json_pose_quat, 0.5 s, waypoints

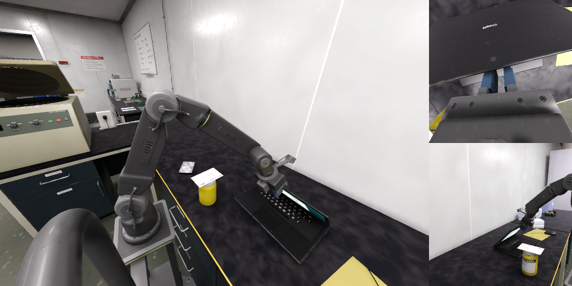R 466 -175 162, 47 -12 -88, 0 -99 14, 15. Camera 65 -420 567, 44 78 -44, 87 -49 0
{"arm": {"position": [0.466, -0.175, 0.162], "rotation": [0.065, 0.968, 0.019, 0.240], "gripper": 0.015}}

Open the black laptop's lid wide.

{"arm": {"position": [0.553, -0.168, 0.215], "rotation": [0.060, 0.961, 0.019, 0.268]}}
